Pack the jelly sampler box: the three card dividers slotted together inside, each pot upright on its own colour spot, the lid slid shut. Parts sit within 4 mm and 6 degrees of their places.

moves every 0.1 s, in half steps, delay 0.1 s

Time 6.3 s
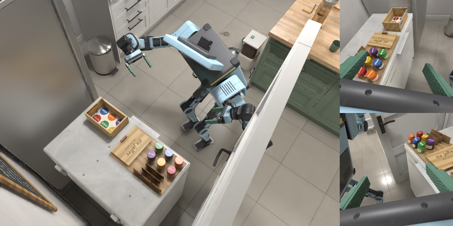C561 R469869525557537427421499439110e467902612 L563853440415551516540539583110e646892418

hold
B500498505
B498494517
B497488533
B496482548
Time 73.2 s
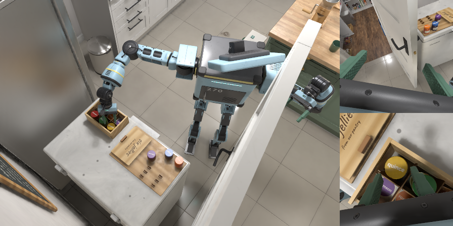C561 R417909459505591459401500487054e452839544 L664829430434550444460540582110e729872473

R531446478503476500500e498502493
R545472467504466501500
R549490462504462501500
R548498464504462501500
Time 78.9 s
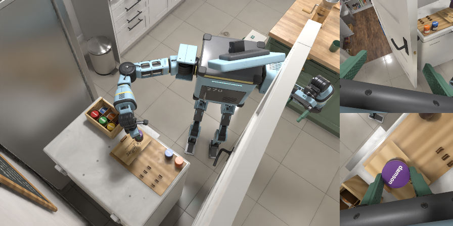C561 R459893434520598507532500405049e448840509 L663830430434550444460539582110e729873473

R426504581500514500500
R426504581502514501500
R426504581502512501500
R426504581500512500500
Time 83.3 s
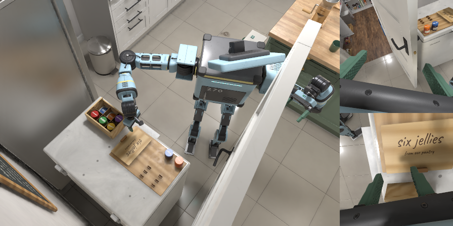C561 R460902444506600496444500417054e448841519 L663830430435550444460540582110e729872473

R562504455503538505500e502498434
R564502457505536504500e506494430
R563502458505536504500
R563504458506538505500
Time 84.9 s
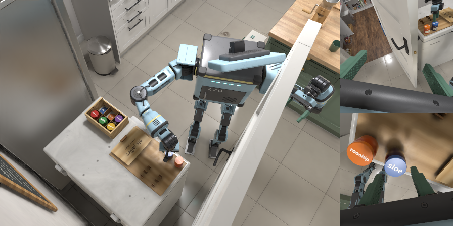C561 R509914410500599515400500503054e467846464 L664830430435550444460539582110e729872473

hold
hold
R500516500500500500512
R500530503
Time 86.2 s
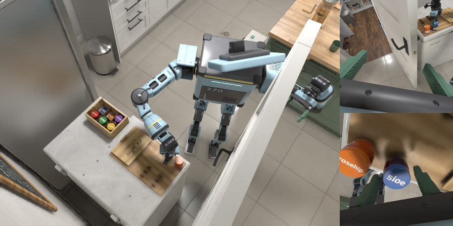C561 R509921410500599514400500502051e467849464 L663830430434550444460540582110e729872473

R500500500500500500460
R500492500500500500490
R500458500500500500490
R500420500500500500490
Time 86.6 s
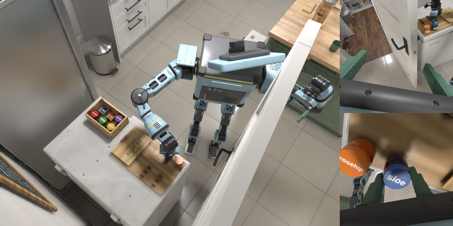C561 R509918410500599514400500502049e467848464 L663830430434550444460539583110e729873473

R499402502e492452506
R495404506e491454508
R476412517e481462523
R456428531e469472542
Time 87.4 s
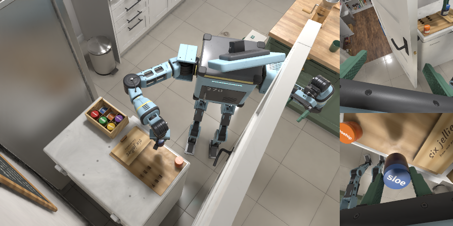C561 R491892424500599513400500500049e455837483 L663829430434550444460540582110e729873473

R413504563503496500500
R414502561
R414500561500498500500
R413502563500496500500
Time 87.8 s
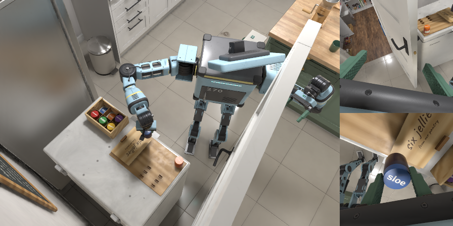C561 R472893438500599514400501498049e449838503 L663829430434550444460540582110e729872473

R413502563
R415504563502498501500
R415504563502496501500
R413502563
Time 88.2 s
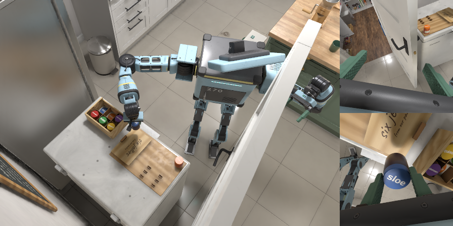C561 R453894452500599514400501495049e448840520 L663830430434550444460540582110e729873473

R413502563500498500500
R413502563500496500500
R415502563
R415502563502498501500
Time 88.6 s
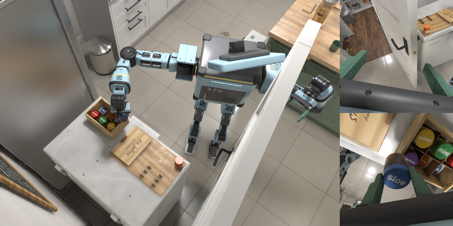C561 R435894466500599514400501492049e449840533 L663830430434550444460540582110e729873473

R414502561502496501500e507506536
R414502561500496500500e507510532
R414502561500496500500
R415502563
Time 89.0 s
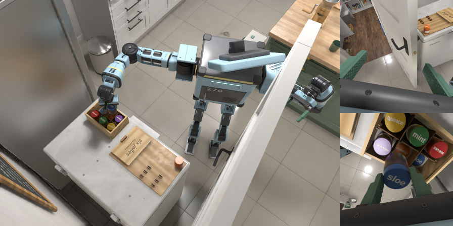C561 R416895480500599514401501490049e451841540 L663829430434550444460540582110e729872473

R415502563502498501500
R420502556499496502500
R451502535
R486500511502500501500
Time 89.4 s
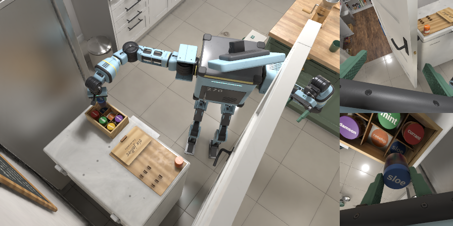C561 R400896491499599514401501488049e451840541 L663829430434550444460540582110e729873473

hold
R503498497
hold
hold
R500520500
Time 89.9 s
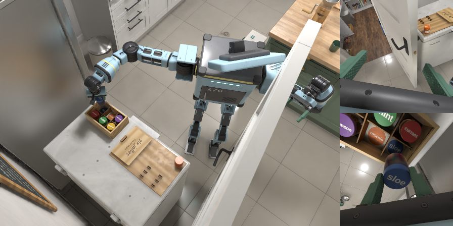C561 R400896491499599514401501488049e451840541 L663830430434550444460540582110e729872473

R498542499
R500554500
R501558498
R501560498
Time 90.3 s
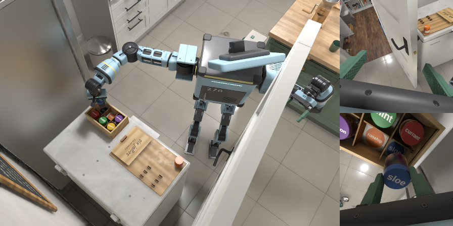C561 R400905491499599515401501488049e451840540 L663830430434550444460539582110e729872473

R500560500e498510493
R500554500
R500546500
R502534501
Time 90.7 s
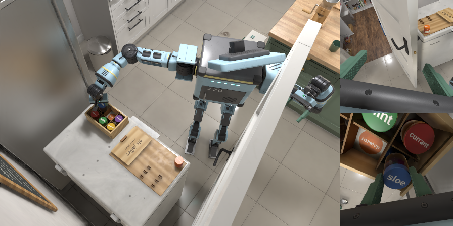C561 R400918491499599514401501488049e450842537 L663829430434550444460540582110e729872473

R500522500
R500510500
hold
hold
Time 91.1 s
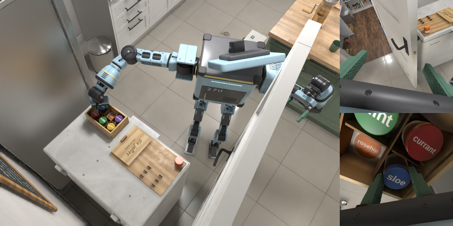C561 R400922491499599514401501488049e450842536 L664830430434550444460540582110e729872473

R500502500500500500510
R500502500500500500505
hold
hold
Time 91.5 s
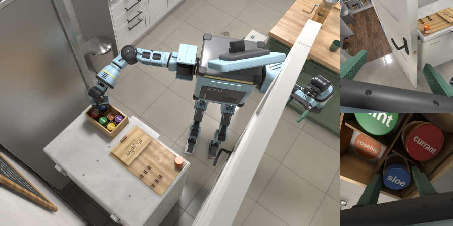C561 R400922492499599514401501488054e450842536 L663830430434550444460539582110e729873473

R500482497
R501454493
R502428494
R504414495
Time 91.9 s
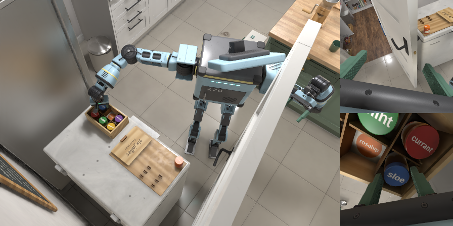C561 R400916491499599514401500488054e450841538 L663830430434550444460539582110e729872473

R520422485498504499500
R549444465494512498500
R574468447491518498500e504506514
R586490439490520500500
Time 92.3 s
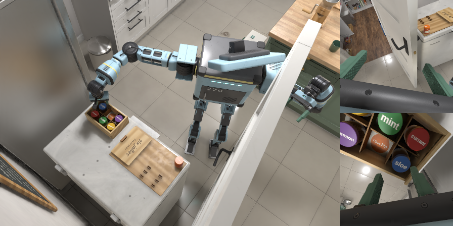C561 R407901485500599511400501494054e451841541 L663830430435550444460540582110e729872473

R589502436490522500500
R590504434490522500500
R590504434487522500500
R592504435487522500500
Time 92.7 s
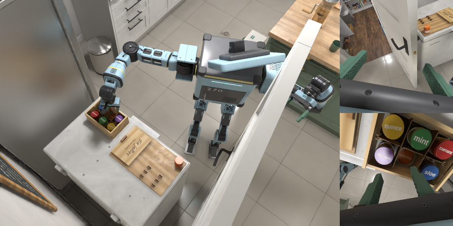C561 R427901470500600503401500510054e451841540 L663830430435550444460539582110e729872473

R592504435489522501500
R590504434489520501500
R587504434489520501500
R587502434487522503500
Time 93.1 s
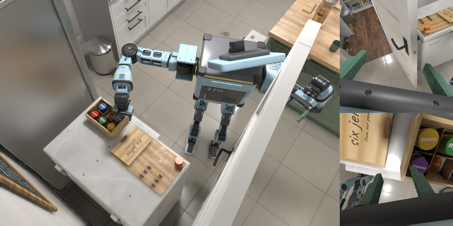C561 R447902456499600495403500526054e449840534 L663830430435550444460540582110e729872473

R590502434487522503500
R589502436489522504500
R589502436489522504500
R589502436489522504500e499496416
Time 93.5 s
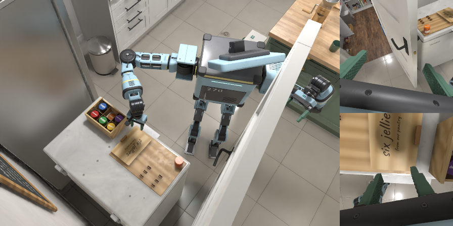C561 R466902442494599487409500542054e448841519 L663830430435550444460540582110e729872473

R589504436489522504500e505492406
R587502434489522504500
R590502437491522505500
R589500436489522507500
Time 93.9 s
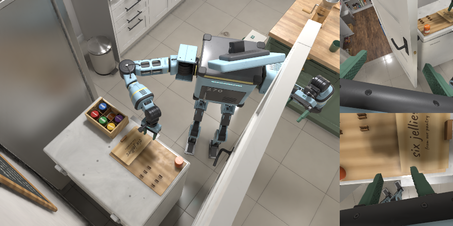C561 R485903427488597482417500556054e450839497 L663830430435550444460540582110e729872473

R589502436491522505500
R589502438491522505500e550498388
R588502440492522506500e561496390
R586502439491520508500e570500395
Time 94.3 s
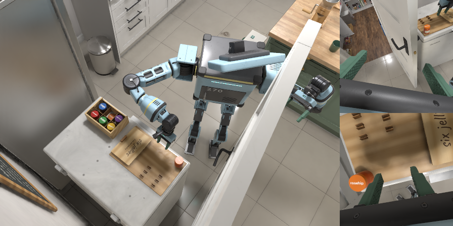C561 R504903413479595478428500569054e461839472 L663829430435550444460540582110e729872473

R585508440492520506500e576508404
R578518445492518506500e577512415
R559532460493514505500
R533552478497508503500
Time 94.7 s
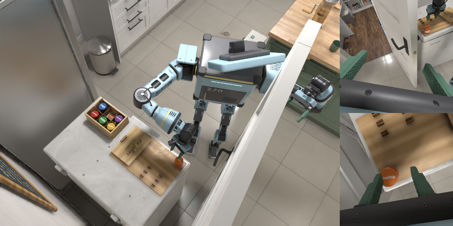C561 R521906401470593476438500579054e476842454 L664830430435551444460539582110e729872473

R512548492
R501524498
hold
R500500500
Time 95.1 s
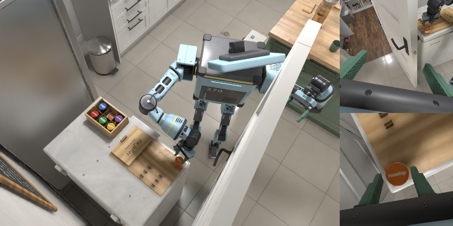C561 R524914399469592477440500580054e479845452 L663829430435550444460540582110e729872473

hold
R500510500500500500512
R498524499
R500532500
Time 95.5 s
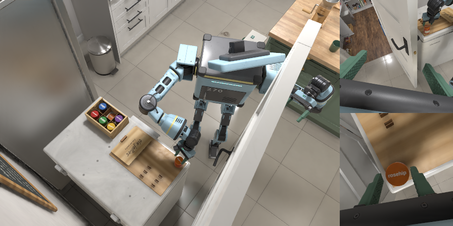C561 R524917399469592477440500580054e479847452 L663830430434550444460540582110e729872473

R500530500
R500520500
R500510500
hold
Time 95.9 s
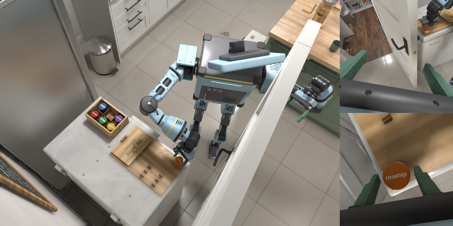C561 R524921399469592477440500580066e480849452 L663830430434550444460539582110e729872473

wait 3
R500500500500500500460
R500500500500500500460
R500500500500500500460
R500500500500500500460
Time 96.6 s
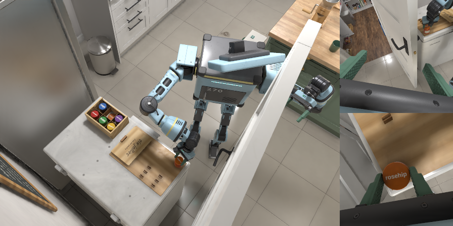C561 R524921399469592477440500580050e480849452 L663830430434550444460540582110e729872473

R500500500500500500490
R500500500500500500490
R500478500500500500490
R500438500
R500406500e491448505
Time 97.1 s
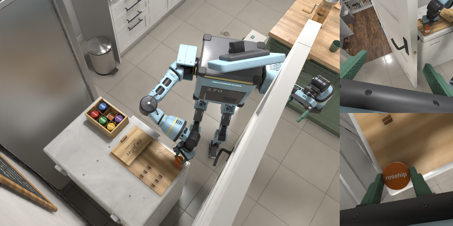C561 R524915399469592477440500580049e479847452 L663830430434550444460539582110e729872473

R499400504e491444505
R487406513e482452516
R464420525500498500500e463462532
R443440538500496500500e446470554
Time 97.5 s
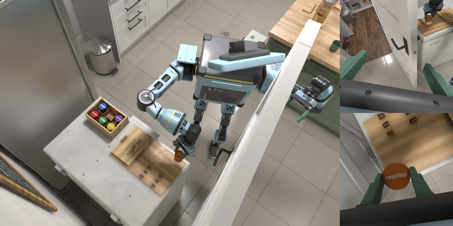C561 R520895401469592476439501580049e474836456 L664830430434550444460540582110e729872473

R423476556502496501500e433488572
R415490560499496502500e429496587
R411502562500494500500e432506596
R411502562500494500500e438506604
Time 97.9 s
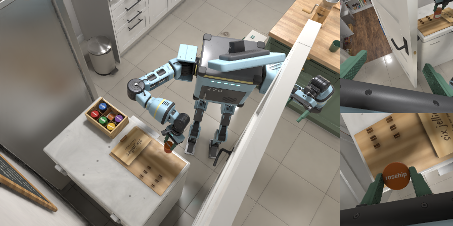C561 R503892414470592475436501577049e459835475 L663830430434550444460539583110e729873473

R413502563502494501500
R413502563502494501500
R413502563500494500500
R413502563500494500500
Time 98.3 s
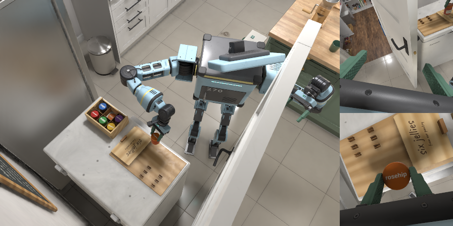C561 R484892428472592473433501574049e449837500 L663830430434550444460540582110e729873473

R413502563502494501500
R413504563502496501500
R413502563502496501500
R413502563500494500500
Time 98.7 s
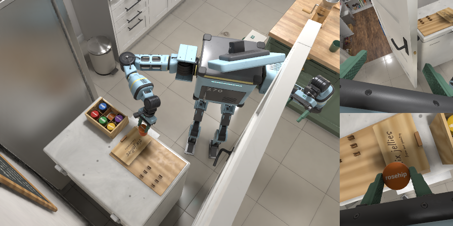C561 R465893442473592473430500571049e448840526 L663830430434550444460539582110e729873473

R413502563500494500500
R413502566502494501500e525516596
R413502563502494501500e529520585
R414502561500494500500
